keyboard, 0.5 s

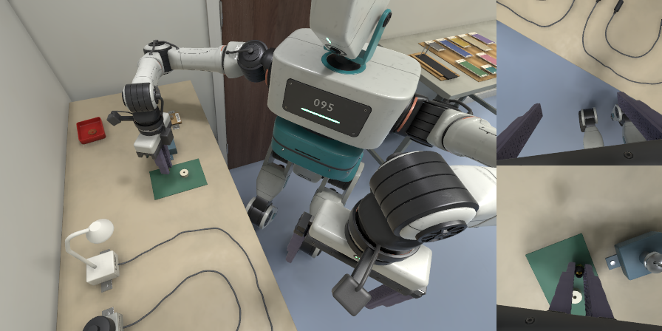R -230 621 468, 0 100 0, 14 0 99, 15. L 152 439 111, 0 100 0, -86 0 51, 128. Base. Camera 654, 3 79 61, 100 -4 0

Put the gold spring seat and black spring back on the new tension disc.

R> a8 r80 w33 x15
